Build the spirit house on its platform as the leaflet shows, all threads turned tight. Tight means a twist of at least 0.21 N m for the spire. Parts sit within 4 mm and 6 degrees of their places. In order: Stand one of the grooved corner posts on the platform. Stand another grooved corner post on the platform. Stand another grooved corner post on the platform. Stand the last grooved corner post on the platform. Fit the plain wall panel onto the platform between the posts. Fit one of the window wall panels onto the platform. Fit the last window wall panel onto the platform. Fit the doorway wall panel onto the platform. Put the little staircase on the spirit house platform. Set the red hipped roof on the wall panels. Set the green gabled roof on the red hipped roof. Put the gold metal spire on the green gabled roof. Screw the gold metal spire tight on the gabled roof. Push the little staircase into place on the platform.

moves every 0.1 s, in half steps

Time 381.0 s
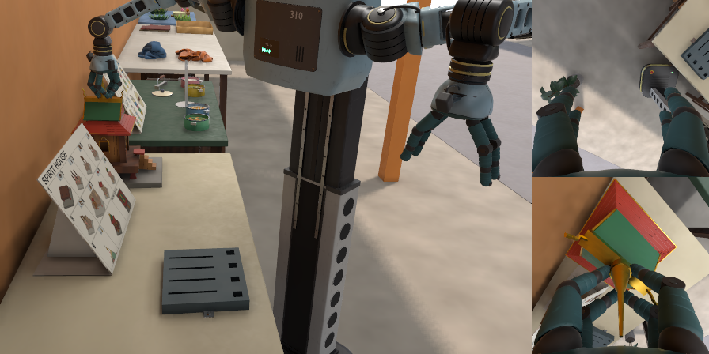C524 R376615666500600500567500574020t516482630i519519631m481504626r481494626e444526660 L581572436500600500425500566112t519566631i519434631m481434631r481566631e629517495

hold
hold
R502500499
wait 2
Rt502520491i500469484m500485491r500516491
Rt504511496i500481492m500497498r500504498
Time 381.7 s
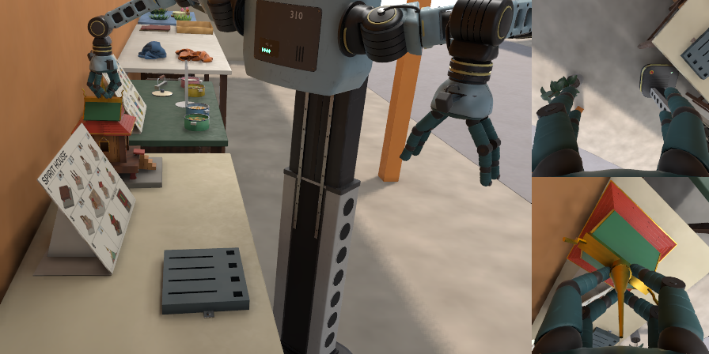C524 R375615665500600500570500572021t515482630i519519631m481504626r481494627e444526660 L581572436500600500425500566112t519566631i519434631m481434631r481566631e629517495

Rt504500500i500498499m500512504r500489504
Rt504496501i500504500m500518505r500484505
Rt503495501r500485504
Ri500503500
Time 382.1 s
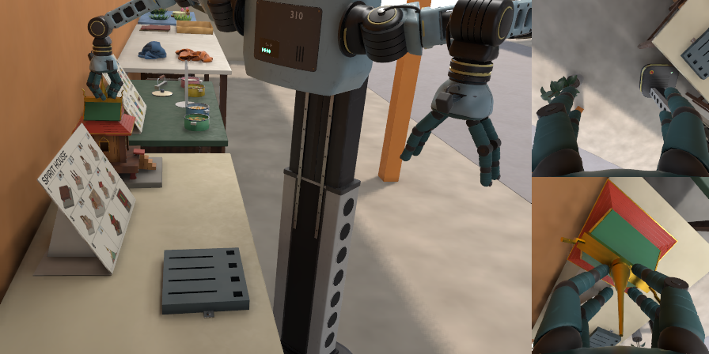C524 R376615665500600500571500570029t518478631i519523631m481520631r481480631e444526660 L581572436500600500425500566112t519566631i519434631m481434631r481566631e629517495

Rt501498500
Ri500500499
R503496503500486500500t500497500i500503500m500504500r500496500
R505494505500460500500m500504500r500496500
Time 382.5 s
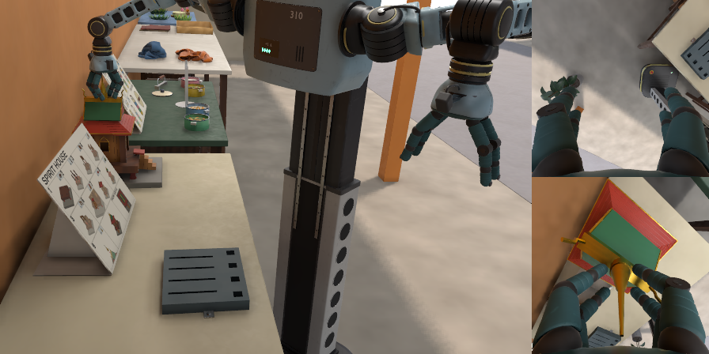C524 R376615665500600500569500572033t519475631i519524631m481522631r481477631e444526660 L581572436500600500425500566112t519566631i519434631m481434631r481566631e629517495

R508494510500424500500m500504500
R510496517500386502500i500501500m500503500
R509498521500360502500
R505498524500346500500
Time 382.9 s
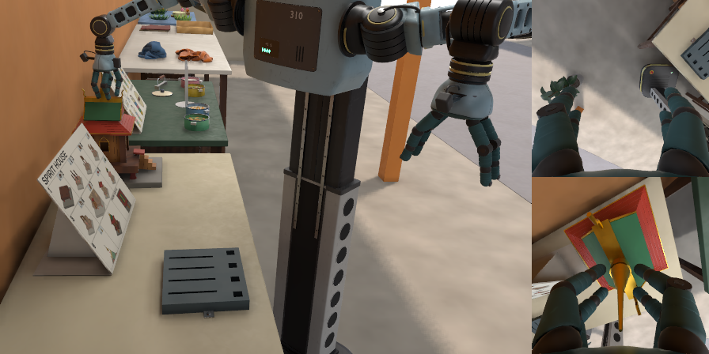C524 R377615668500600500517500599036t519474631i519526631m481526631r481474631e445526661 L581572436500600500425500566112t519566631i519434631m481434631r481566631e629517495

R500498527500340500500
R494498525500338500500e501520502
R489498522498338500500e496524499
R485500519498338500500
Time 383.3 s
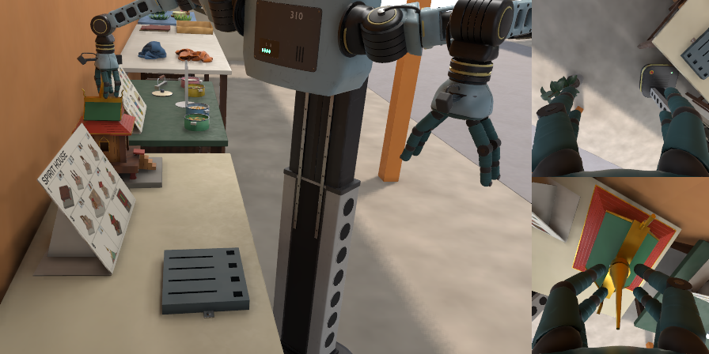C524 R376614672500600500435500576036t519474631i519526631m481526631r481474631e446529661 L581572436500600500425500566112t519566631i519434631m481434631r481566631e629517495

R480500514500338500500
R479500509500338500500
R476498505500340500500
R476498498500340500500
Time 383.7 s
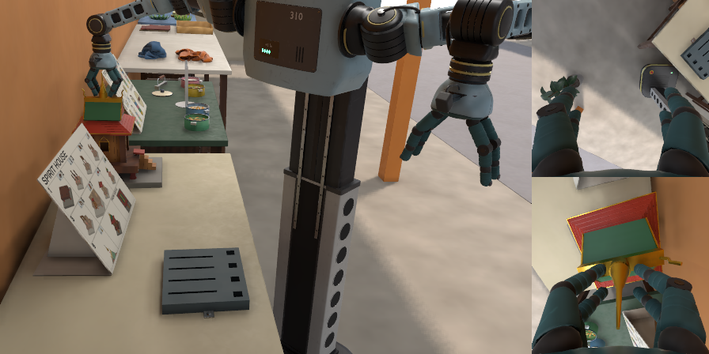C524 R372614673500600500400500498036t519474631i519526631m481526631r481474631e443532660 L581572436500600500425500566112t519566631i519434631m481434631r481566631e629518495

R477498494500338502500
R480500489500338502500
R483500486500350502500t500503499i500496499m500496499r500504499
R487500485500372500500t500508498i500489497m500489497r500511497
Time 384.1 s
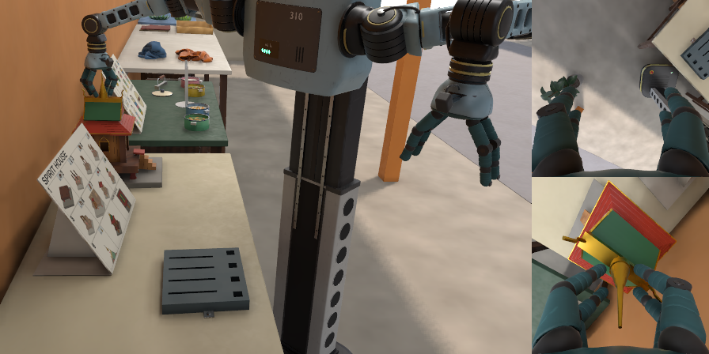C524 R369615672500600500436500423033t519475631i519524631m481525631r481475631e440534658 L581572436500600500425500566112t519566631i519434631m481434631r481566631e629518495

R493498488500406500500t500504499i500495499m500495499r500505499
R497498493500444500500t500499501i500502501m500501501r500498501
hold
Ri500504501r500496501
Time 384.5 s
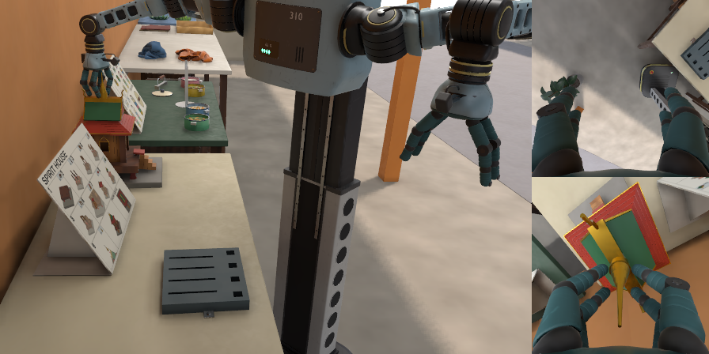C524 R368614670500600500464500407031t519476631i519523631m481523631r481477631e439534657 L581572436500600500425500566112t519566631i519434631m481434631r481566631e629518495

Rt500499500
Ri500501500
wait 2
Rt500505500i500495500m500495500r500505500
hold
Rt500505500i500495500m500495500
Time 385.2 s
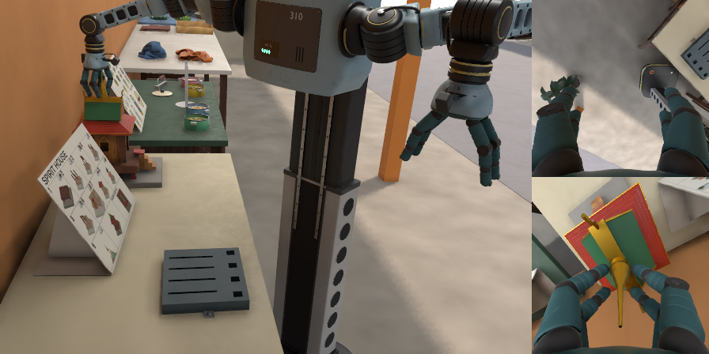C524 R368614670500600500465500406027t519479631i519522631m481521631r481479631e439534657 L581572436500600500425500566112t519566631i519434631m481434631r481566631e629518495

Ri500495500m500495500r500505500
Rt500500499i500500499m500495500r500505500
Rt500503499i500495499m500496499r500503499
Rt500507498i500490497m500492497r500507497
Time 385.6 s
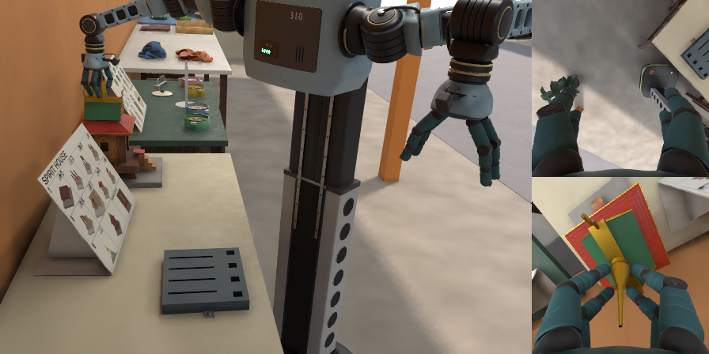C524 R368614670500600500465500406026t519479631i519521631m481516631r481484631e439534657 L581572436500600500425500566112t519566631i519434631m481434631r481566631e629518495

Rt500511497i500484495m500488495r500512495
R502498500500504500500
R501498502500524500500t500511497i500484494m500492497
R503498507500550500500
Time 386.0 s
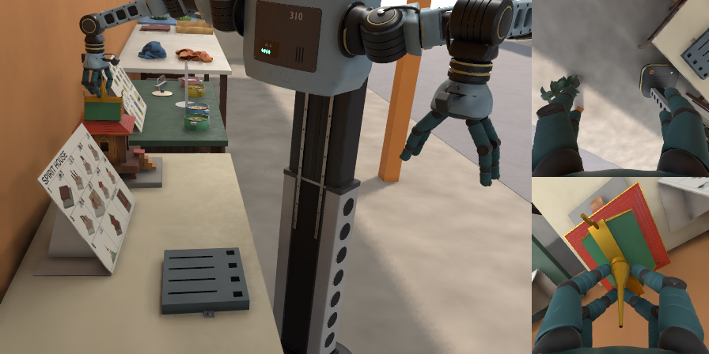C524 R368614671500600500462500408023t519481631i519520631m481506627r481493627e439534657 L581572436500600500425500566112t519566631i519434631m481434631r481566631e629518495

R507498512500584500500m500497499
R513498513500610500500t500509497i500486496m500499500r500501500
R517500514500628500500t500508497i500488496m500501500r500499500e514498511
R520500511502636500500t500509497i500486495m500499499r500501500
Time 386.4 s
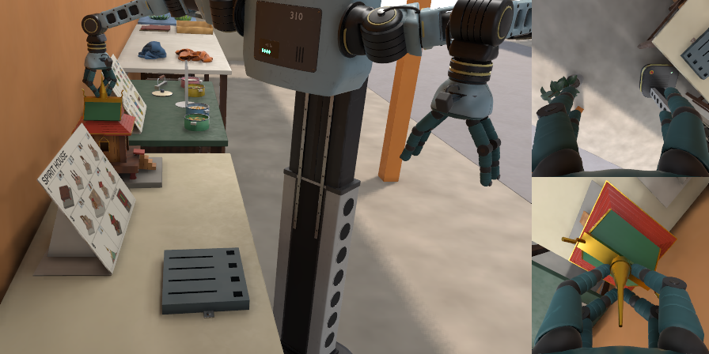C524 R369615672500600500421500439023t519481631i519520631m481507628r481492627e440534658 L581572436500600500425500566112t519566631i519434631m481434631r481566631e629518495

R523500507502640500500t500510497i500485495m500498499r500503499
R524498504500640500500i500484495m500497499
R525498500500640500500m500497499
R522500495500638500500
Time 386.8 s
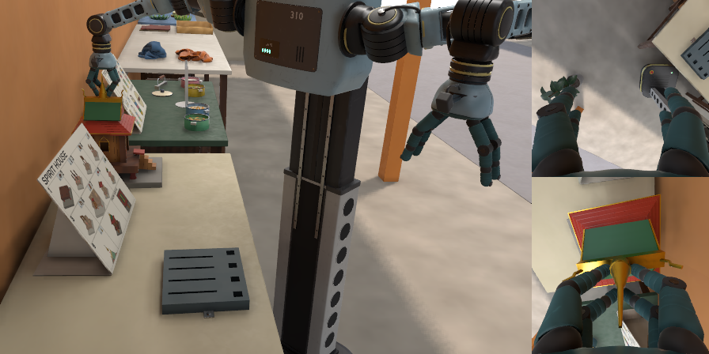C524 R373614673500600500400500510022t518481631i519520631m481506627r481493627e443532660 L581572436500600500425500566112t519566631i519434631m481434631r481566631e629518495

R518500492500622500500
R514500491500600500500
R510500494500564500500
R505500497500534500500
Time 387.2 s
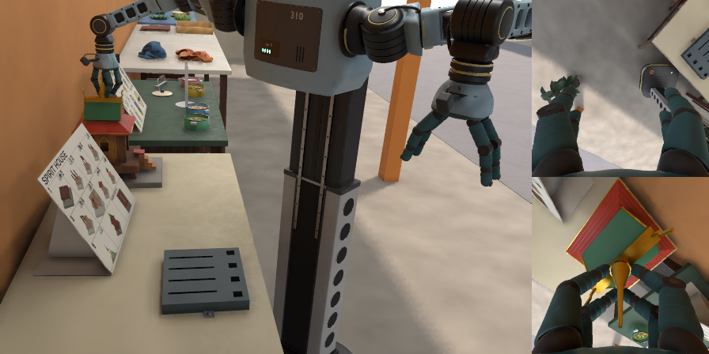C524 R376615672500600500423500564022t518481631i519520631m481506627r481493627e445530661 L581572436500600500425500566112t519566631i519434631m481434631r481566631e629518495

Rt500509497i500487495m500499499r500501499
Rt500506498i500491497m500504501r500496501
Rt500507498i500490497m500502501r500498501
Rt500508497i500488496m500499500r500500501
R500500498500506500500t500511496i500484494m500495498r500505498
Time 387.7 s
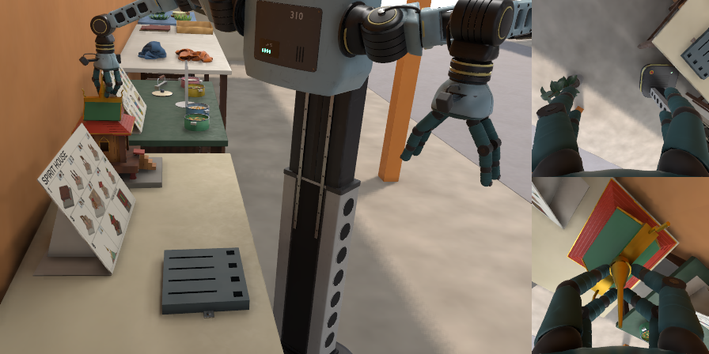C524 R376615672500600500427500568023t518481631i519520631m481508628r481491628e445529661 L581572436500600500425500566112t519566631i519434631m481434631r481566631e629517495

R501500496500514500500
R503498497500528500500m500496498
R503498495500540500500
R506498493500550500500i499484494
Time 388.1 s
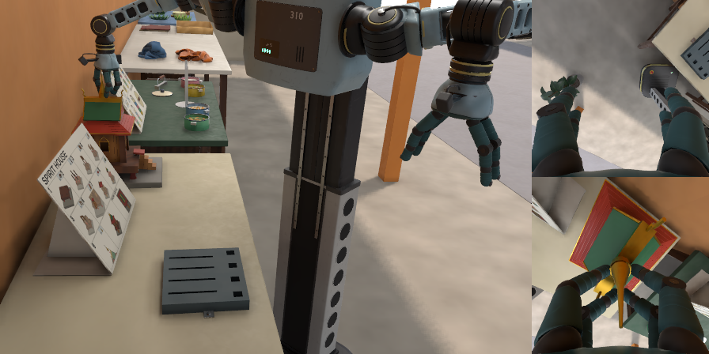C524 R376615672500600500435500576022t518481631i519519631m481506627r481493627e445529661 L581572436500600500425500566112t519566631i519434631m481434631r481566631e629518495

R506500491500556500500t501512496i499482493m500495498r500505498
R506500493500554500500t501514495i499479491m500492496r500508496
R504498493500546500500i499479491
R501498496500534500500i499479491
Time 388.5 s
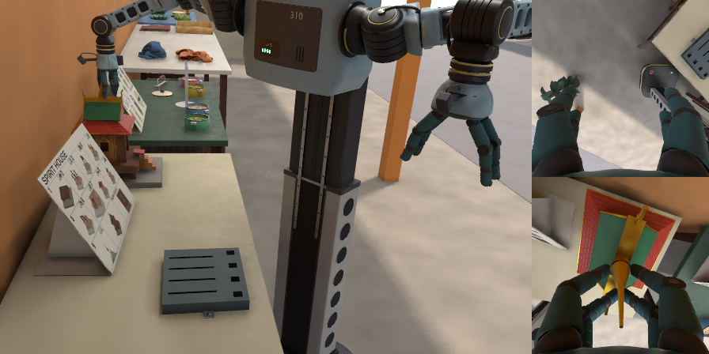C524 R377615670500600500459500591021t518481631i519519631m481505627r481493627e446528661 L581572436500600500425500566112t519566631i519434631m481434631r481566631e629517495

Ri499479491
Rt500515495i499478491m500491496r500509496
Rt500517494i499475489m500488494r500512494
Rt500519492i499472486m500486491r500515491
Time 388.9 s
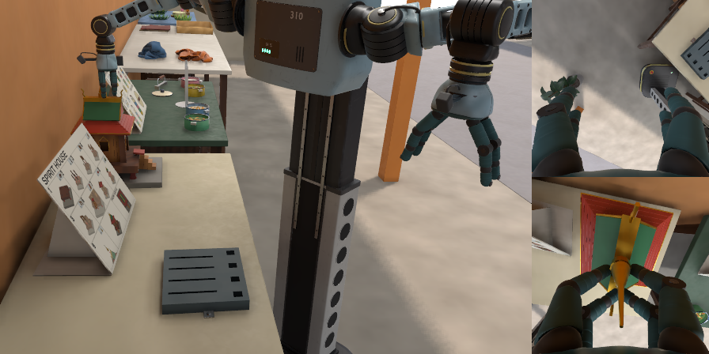C524 R377615670500600500467500594020t518482630i519519631m481505626r481494627e446528661 L581572436500600500425500566112t519566631i519434631m481434631r481566631e629518495

Rt501521491i499469484m500483490r500518490
Rt501517493i499475488m500486492r500514492
Rt500506498i500491497m500495498r500505498
Rt500499500i500501500m500501500r500499500
Rt500497500i500503500m500503500r500496500
R502500500t500496500i500504500m500504500r500496500
hold
Ri500501500
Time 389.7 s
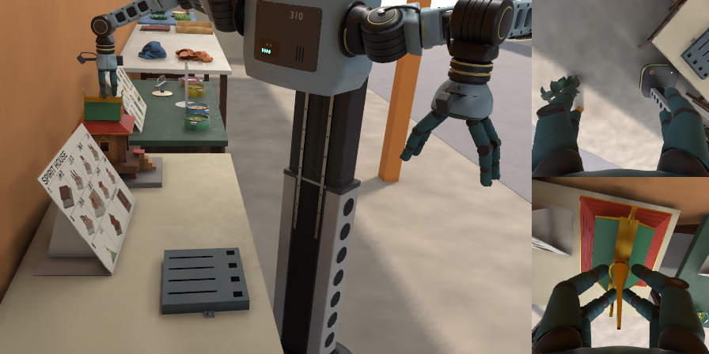C524 R377615670500600500467500594029t518477631i519523631m481509627r481490627e446528661 L581572436500600500425500566112t519566631i519434631m481434631r481566631e629517495

Rt500501500i500499500m500508502r500494502
Rt500499500i500501500m500512503r500490503
R502498499500498500500m500512503r500489503
R500498500500496500500m500509502r500491502
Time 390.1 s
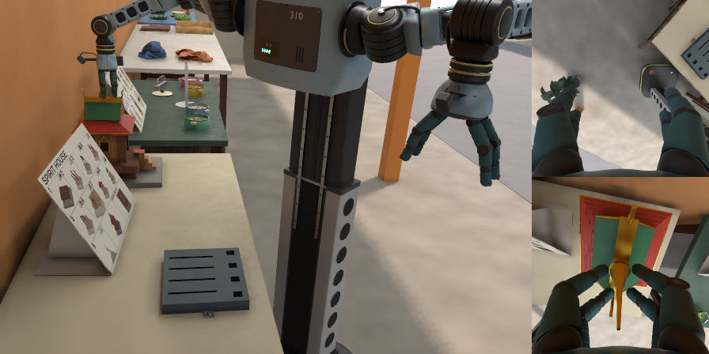C524 R377615670500600500467500594030t518477631i519523631m481518629r481482630e446528661 L581572436500600500425500566112t519566631i519434631m481434631r481566631e629517495

Rm500506501r500494501
hold
Rm500502501
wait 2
R502500499
R504500499t500504500i500495500m500495500r500504500
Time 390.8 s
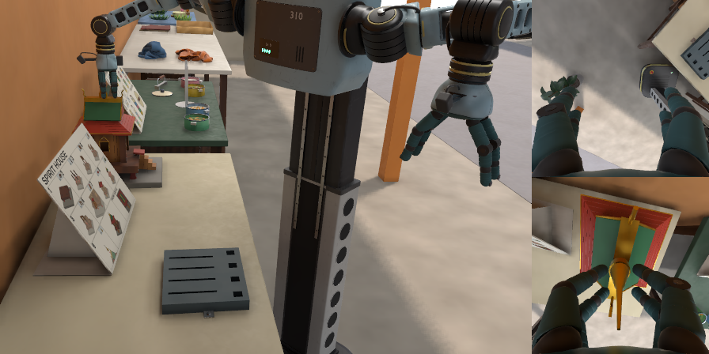C524 R377615670500600500466500594031t518476631i519524631m481524631r481476631e446528661 L581572436500600500425500566112t519566631i519434631m481434631r481566631e629517495

hold
Rt500504500m500495500
R502498500t500504500i500495500m500495500r500504500
Rt500499500i500501500m500495500r500504500
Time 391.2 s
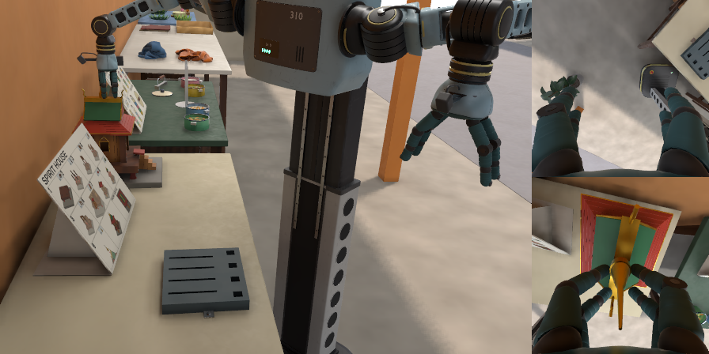C524 R377615670500600500466500594025t518480631i519520631m481519631r481480631e446528661 L581572436500600500425500566112t519566631i519434631m481434631r481566631e629517495

hold
Rt500504499i500494498m500495498r500504499
Rt500513496i500480493m500484493r500515494
Rt500521492i500469486m500474486r500526487
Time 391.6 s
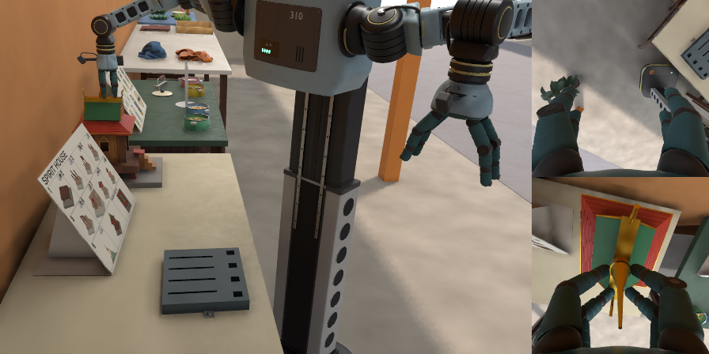C524 R377615670500600500466500594023t518481631i519519631m481512629r481486629e446528661 L581572436500600500425500566112t519566631i519434631m481434631r481566631e629518495

Rt500522490i500467483m500474485r500526485
R502498500500502500500t500523490i500467482r500520488
R502498499500508500500m500481489r500519489
R503498497500518500500
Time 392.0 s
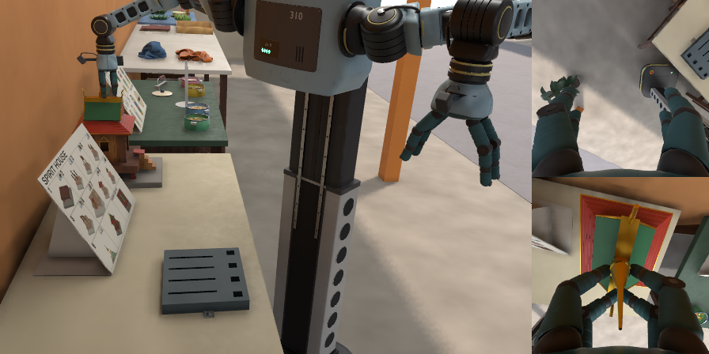C524 R377615670500600500467500594020t518482630i519518631m481504626r481494626e446527661 L581572436500600500425500566112t519566631i519434631m481434631r481566631e629518495

R503498495500532500500i500467482
R504498493500544500500
R502498492500552500500
R502498492500554500500
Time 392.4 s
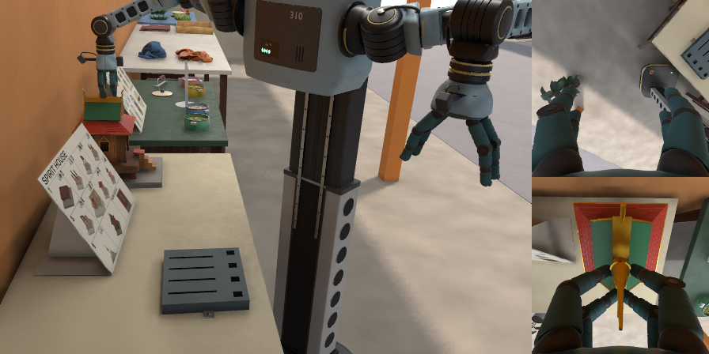C524 R377615669500600500486500599020t518482630i519518631m481504626r481493627e446527661 L581572436500600500425500566112t519566631i519434631m481434631r481566631e629517495

R502498492500548500500e504500501
R501498494500538502500
R503498497500526502500
hold
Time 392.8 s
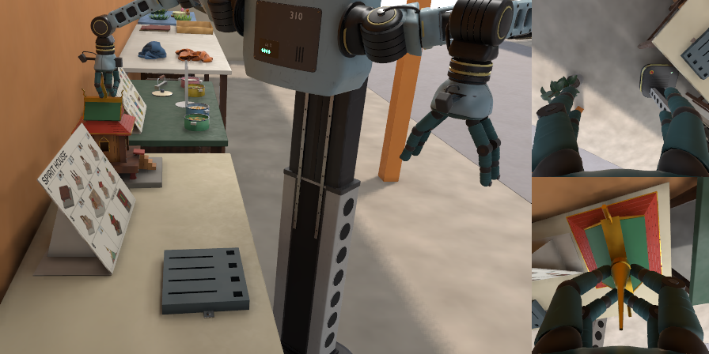C524 R377615668500600500509500600019t517482630i519518631m481504626r481493627e446527661 L581572436500600500425500566112t519566631i519434631m481434631r481566631e629518495

R502498499500506500500
hold
hold
R500498498500506500500
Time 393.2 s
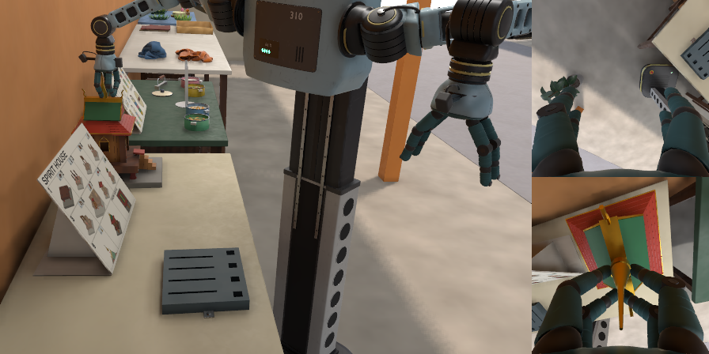C524 R377615668500600500511500599019t517483630i519518631m481504626r481493627e446527661 L581572436500600500425500566112t519566631i519434631m481434631r481566631e629518495

R500498498500514500500
R501498496500522500500
R501498496500530500500
R501498496500534500500
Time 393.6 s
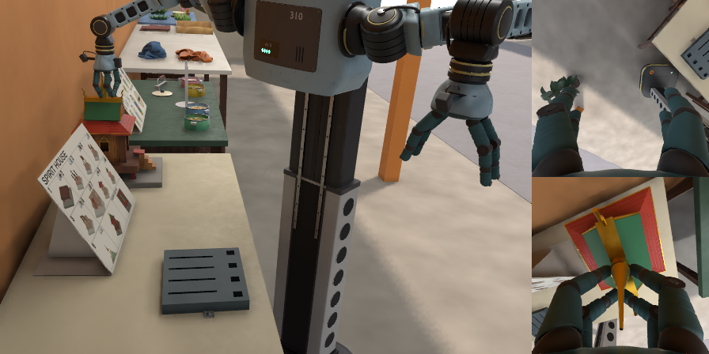C524 R377615667500600500523500597019t517483630i519518631m481504626r481493627e446527661 L581572436500600500425500566112t519566631i519434631m481434631r481566631e629518495

R501498496500536500500
R501498496500532500500
R501498496500526500500
hold
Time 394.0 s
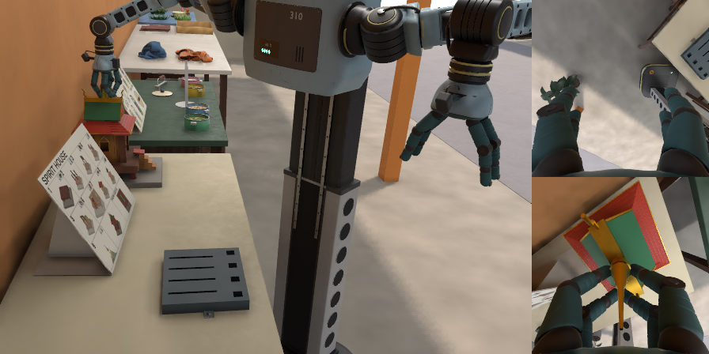C524 R377615667500600500538500593019t517483630i519518631m481504626r481493627e445526661 L581572436500600500425500566112t519566631i519434631m481434631r481566631e629518495

R500498498500510502500
Rt502521491i499466482
Ri499466482
R502498500500502500500i499466482
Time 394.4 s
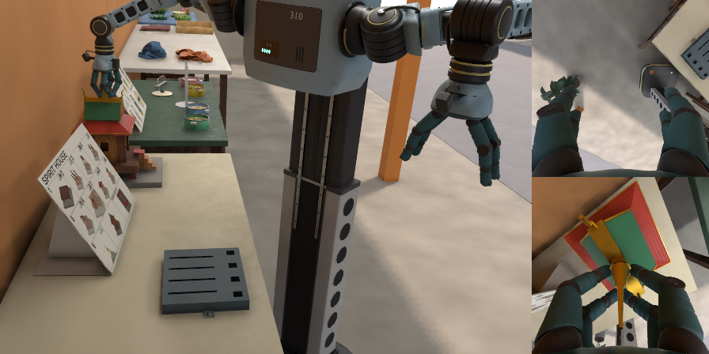C524 R377615667500600500540500592019t518483630i519518631m481504626r481493627e445526661 L581572436500600500425500566112t519566631i519434631m481434631r481566631e629518495

Ri499467482
R502500500500504500500i499467482
R500500500500508500500i498467482
R500498498500512500500i498467482
R500498498500516500500i498467482
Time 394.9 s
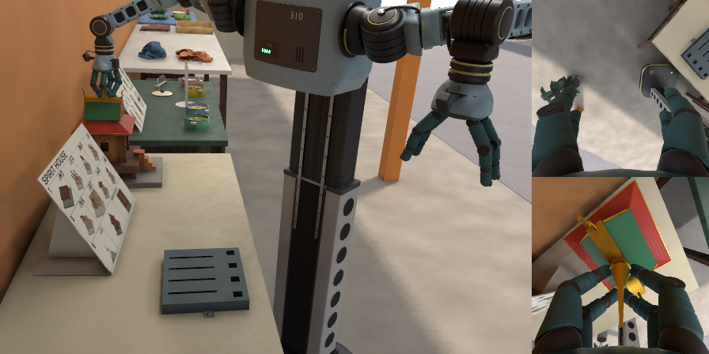C524 R377615666500600500543500590019t518483630i519518631m481504626r481493627e445526661 L581572436500600500425500566112t519566631i519434631m481434631r481566631e629518495

R500498498500518500500i498467482
R500500498500518500500i498467482
R500500498500514500500i498467482
Ri498467482
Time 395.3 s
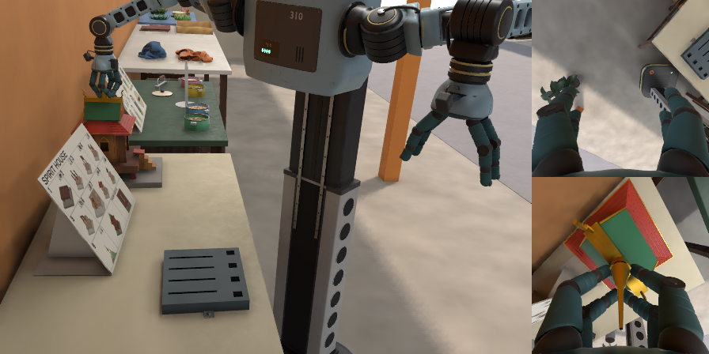C524 R377615666500600500550500587019t518483630i519518631m481504626r481493627e445526660 L581572436500600500425500566112t519566631i519434631m481434631r481566631e629518495

Ri498467482
Ri498467482
Ri498467482
Ri498467482
Rt501516494i499474488m500486492r500515492
Rt500505498i499491497m500495497r500505497
Rt500499500i500501500m500501500r500499500
Rt500497500i500503500m500503500r500497500
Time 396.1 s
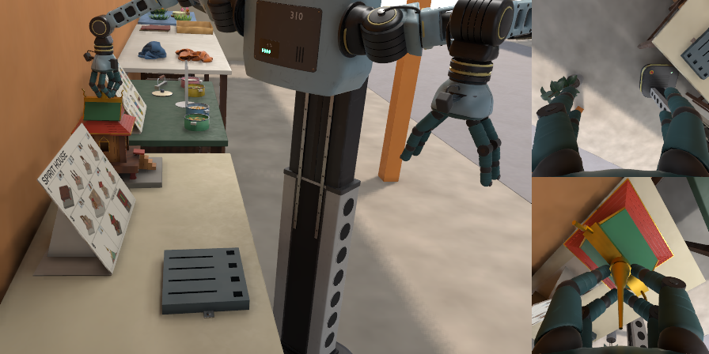C524 R377615666500600500551500586022t518481630i519519631m481505627r481492627e445526660 L581572436500600500425500566112t519566631i519434631m481434631r481566631e629518495

Rt500495500i500505500m500505500r500495500
Rt501490500i500509499m500516502r500487502
R502498500i500508500m500518503r500485503
Rt501497500i500504500m500516503r500487503
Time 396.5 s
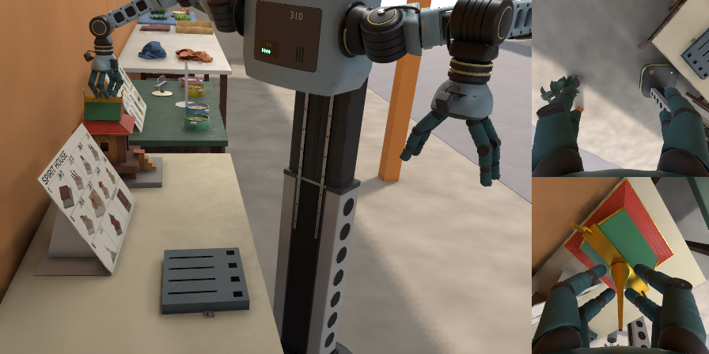C524 R377615666500600500551500586038t518472630i519527631m481517628r481482629e445526660 L581572436500600500425500566112t519566631i519434631m481434631r481566631e629518495

Rm500510502r500491502
Ri500499500
R502496500t500500501m500503501
R502484500
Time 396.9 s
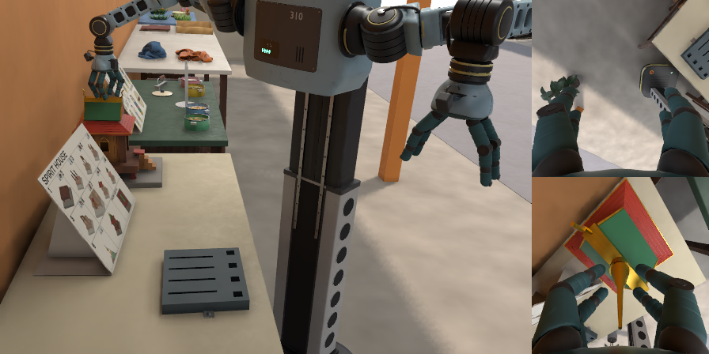C524 R377615666500600500551500586038t519473631i519528631m481526630r481474631e445526660 L581572436500600500425500566112t519566631i519434631m481434631r481566631e629518495

R500466500
R502438500
R500416500
R502398500
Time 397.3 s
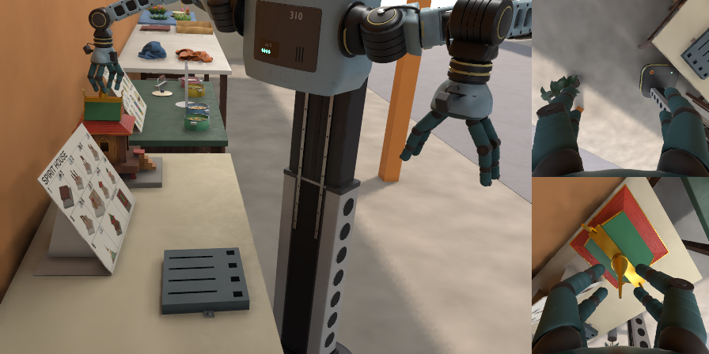C524 R377607666500600500551500586039t519472631i519527631m481527631r481474631e447523661 L581572436500600500425500566112t519566631i519434631m481434631r481566631e629518495

R502394499
R509402496500492500500
R519416490500486500500
R543434475500476500500
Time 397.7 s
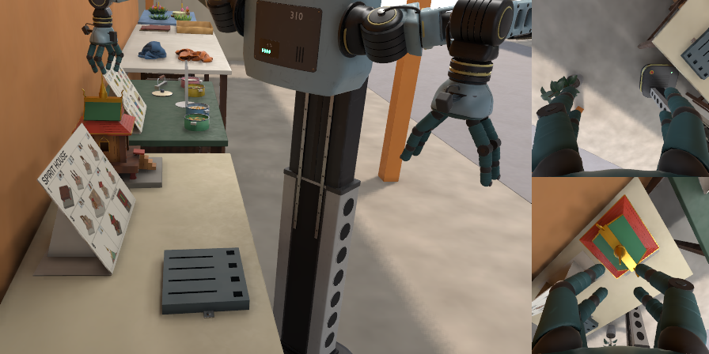C524 R377591666500600500549500587039t519472631i519527631m481527631r481474631e452518663 L581572436500600500425500566112t519566631i519434631m481434631r481566631e629518495

R565450460498472500500e565476520
R582466450499474498500
R587478447499478498500
R577488454499484498500
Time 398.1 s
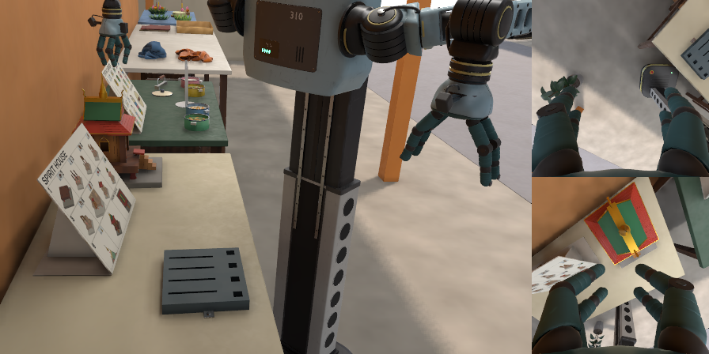C524 R388585659499600501536500593039t519472631i519527631m481527631r481474631e463514666 L581572436500600500425500566112t519566631i519434631m481434631r481566631e629518495

R560496465499488498500
R536500478
hold
R505500495498498500500
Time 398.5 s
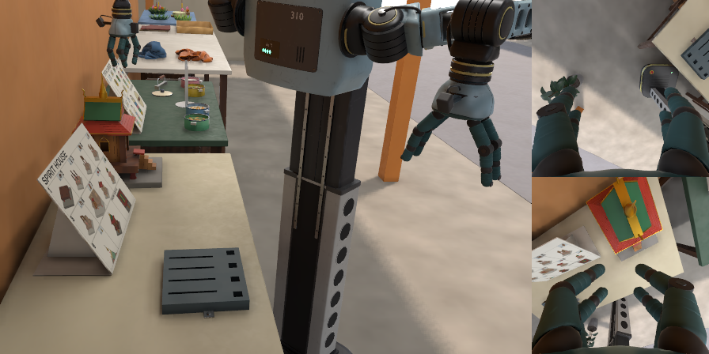C524 R396584654500600501531499595039t519472631i519527631m481527631r481474631e469512666 L581572436500600500425500566112t519566631i519434631m481434631r481566631e629518495

hold
hold
hold
R512502493500482500500t500490499i500511500m500511500r500488500
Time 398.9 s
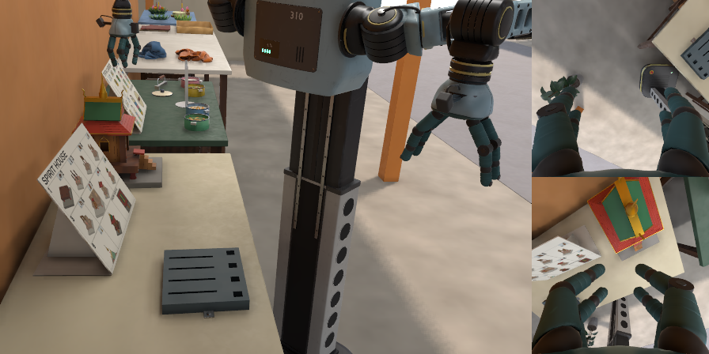C524 R396584654500600500531500595039t519472631i519527631m481527631r481473631e469512666 L581572436500600500425500566112t519566631i519434631m481434631r481566631e629518495

R526506484500464500500
R539514476500444500500t500491500
R547518474500432500500
R553528476500422500500
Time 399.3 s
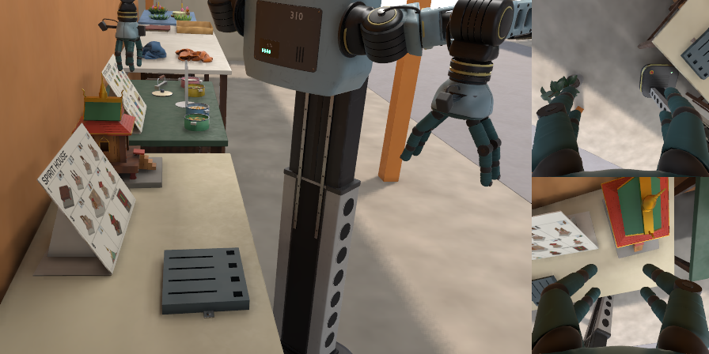C524 R402586651499600500502500600060t519462631i519538631m481537631r481462631e473512667 L581572436500600500425500566112t519566631i519434631m481434631r481566631e629518495

R556536478499414498500
R557546485499406498500
R554554490499404498500
R544556498498410500500e517486496
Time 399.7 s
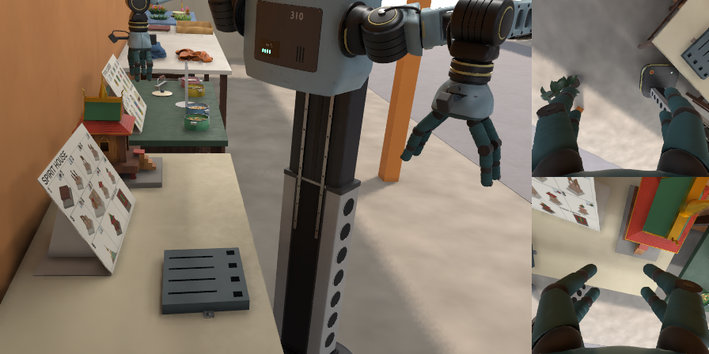C524 R410593648500600500453500588060t519462631i519538631m481538631r481462631e479514668 L581572436500600500425500566112t519566631i519434631m481434631r481566631e629518495

R534554502498422500500e494452482
R530550505500430500500e485446478
R529554509500426500500
R527564515500410500500
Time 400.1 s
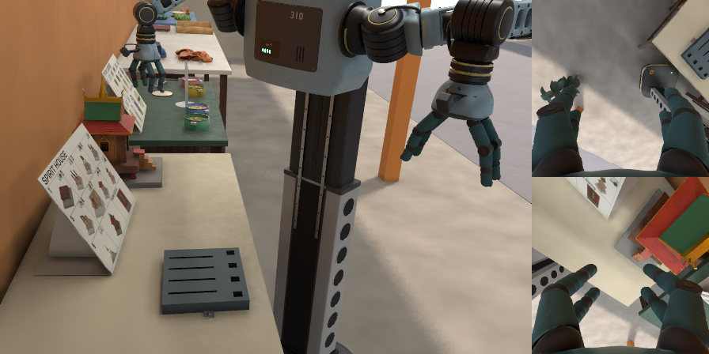C524 R415602649500600500421500562060t519462631i519538631m481538631r481462631e478507666 L581572436500600500425500566112t519566631i519434631m481434631r481566631e629518495

R525578522500394500500
R524586530500384500500
R519592533502378500500
R514592536508376502500e458516502
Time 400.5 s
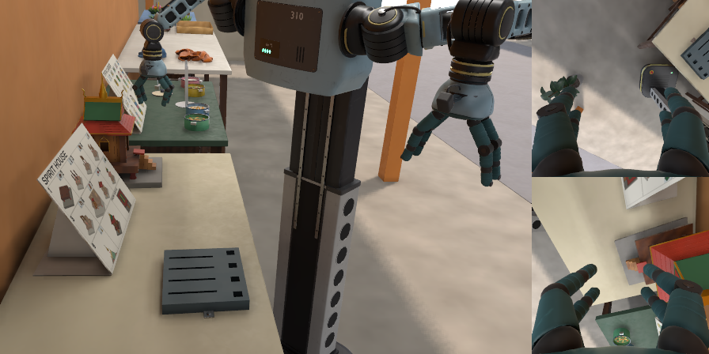C524 R419616654499600500400499504060t519462631i519538631m481538631r481462631e477511667 L581572436500600500425500566112t519566631i519434631m481434631r481566631e629518495

R510592537511376505500
R505592540515376508500
R500590543514376511500
R497586547511378513500
